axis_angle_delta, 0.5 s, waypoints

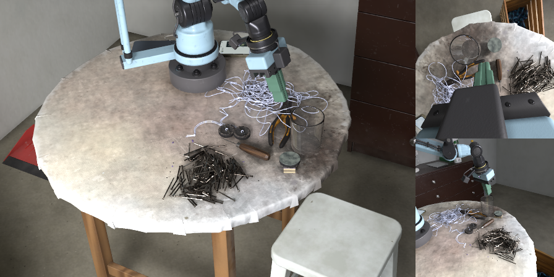R 379 99 169, 24 21 -95, 66 -75 0, 0. Camera 1558 -351 1091, -75 18 -64, 28 96 -6

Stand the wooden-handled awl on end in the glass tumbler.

position: -0.3 -5.0 -9.9; rotation: -0.64 0.76 -0.09 33.3; gripper: 4.0
